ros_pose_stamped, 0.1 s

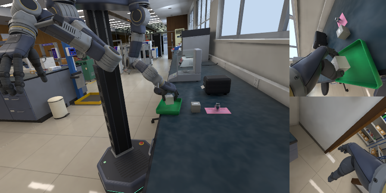R 399 -382 341, 0 0 -100, 88 -47 0, 96, tips 15 -12 123, 21 106 124, 4 106 125, -13 107 122, -28 104 102. L 276 246 67, -37 23 -90, -52 -85 0, 44, tips 15 -17 124, 24 -76 126, 7 -76 125, -10 -43 56, -22 -41 51. Camera 908 -315 417, -80 48 -36, 54 83 -10
right_pose: {position: {x: 0.3994, y: -0.3816, z: 0.3406}, orientation: {x: 0.857, y: 0.515, z: 0.000, w: 0.002}}
right_gripper: {position: 0.0960}
right_thumb: {thumb_x: 0.0150, thumb_y: -0.0120, thumb_z: 0.1231}
right_index: {index_x: 0.0211, index_y: 0.1056, index_z: 0.1242}
right_middle: {middle_x: 0.0040, middle_y: 0.1063, middle_z: 0.1253}
right_ring: {ring_x: -0.0125, ring_y: 0.1067, ring_z: 0.1216}
right_little: {little_x: -0.0281, little_y: 0.1044, little_z: 0.1022}
left_pose: {position: {x: 0.2761, y: 0.2459, z: 0.0673}, orientation: {x: -0.938, y: 0.264, z: 0.214, w: 0.062}}
left_gripper: {position: 0.0442}
left_thumb: {thumb_x: 0.0151, thumb_y: -0.0168, thumb_z: 0.1245}
left_index: {index_x: 0.0238, index_y: -0.0760, index_z: 0.1256}
left_middle: {middle_x: 0.0067, middle_y: -0.0761, middle_z: 0.1253}
left_ring: {ring_x: -0.0101, ring_y: -0.0427, ring_z: 0.0559}
left_little: {little_x: -0.0217, little_y: -0.0414, little_z: 0.0511}

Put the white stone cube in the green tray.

right_pose: {position: {x: 0.3995, y: -0.3815, z: 0.3405}, orientation: {x: 0.857, y: 0.515, z: -0.001, w: 0.002}}
left_pose: {position: {x: 0.2760, y: 0.2467, z: 0.0435}, orientation: {x: -0.939, y: 0.263, z: 0.214, w: 0.062}}
left_gripper: {position: 0.0293}
left_thumb: {thumb_x: 0.0165, thumb_y: -0.0448, thumb_z: 0.1175}
left_index: {index_x: 0.0224, index_y: -0.0619, index_z: 0.1228}
left_middle: {middle_x: 0.0062, middle_y: -0.0630, middle_z: 0.1213}
left_ring: {ring_x: -0.0103, ring_y: -0.0429, ring_z: 0.0555}
left_little: {little_x: -0.0213, little_y: -0.0414, little_z: 0.0512}
